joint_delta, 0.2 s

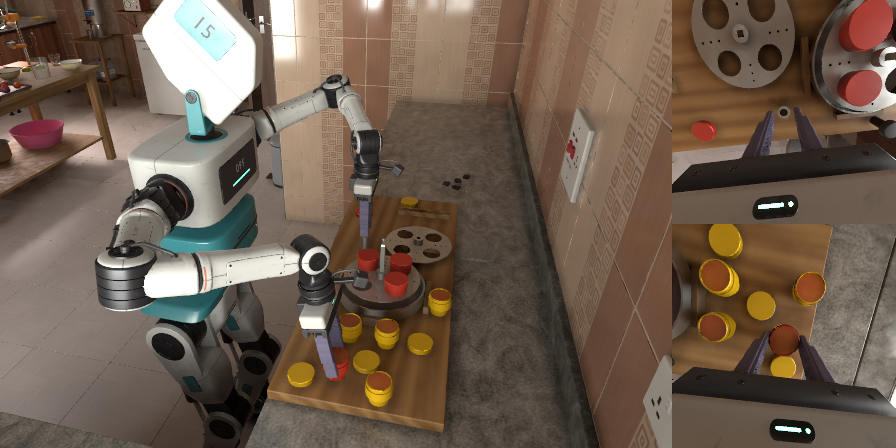R joints 115 63 -119 110 -89 73 -136, 468 -320 81, 17 1 -99, 2 -100 0, 54. L joints 112 37 -110 106 -75 80 -114, 437 153 111, 0 1 -100, 2 -100 -1, 37. Torso joints 384. Base. Camera 652 -1007 832, -22 83 -51, 97 24 -1

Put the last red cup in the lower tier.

R521478523504527532521490 L500501500500500500499500 B500500500
